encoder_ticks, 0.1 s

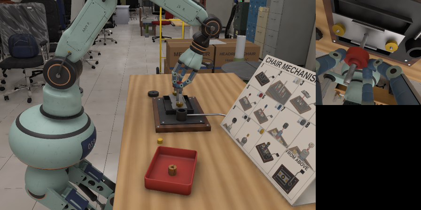R joints -10 20 90 4 85 102, 383 95 971, -44 3 -90, -6 -100 0, 25, tips 0 -50 147, 6 2 148, -6 1 148. Torso joints 194. Base. Camera 454 -907 1304, -14 91 -39, 99 15 0
1933,2277,3077,2097,3010,3212,25,0,-50,147,6,2,148,-6,1,148,194,0,0,2048

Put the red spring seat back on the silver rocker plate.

1935,2307,3108,2097,2947,3206,24,0,-42,146,-8,-5,140,8,-5,140,194,0,0,2048
